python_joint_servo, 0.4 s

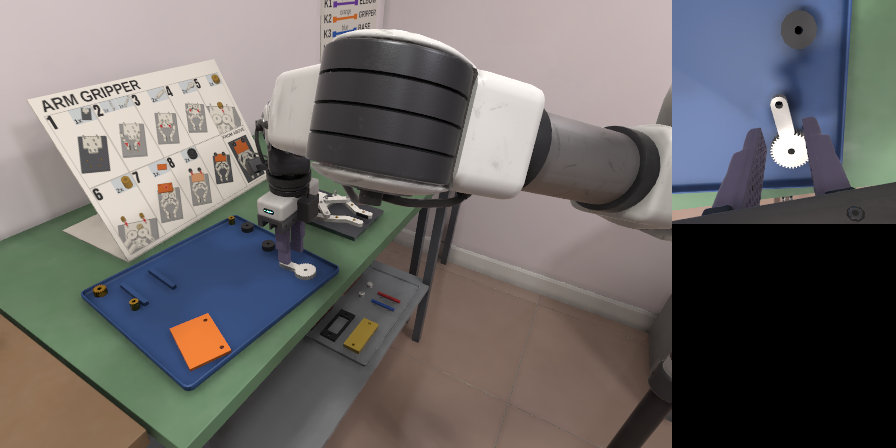R joints -54 107 107 106 77 69 -51, 726 38 43, 0 0 -100, 7 -100 0, 30. Torso joints 629. Base. Camera 362 499 467, 43 -73 -53, -85 -53 4
arm.servo_j([-0.949, 1.870, 1.869, 1.856, 1.350, 1.213, -0.893])
arm.gripper.move(0.030)
torso.move(0.629)
base.move(0.000, 0.000, 0.000)

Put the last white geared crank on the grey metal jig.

arm.servo_j([-0.946, 1.860, 1.882, 1.856, 1.365, 1.202, -0.898])
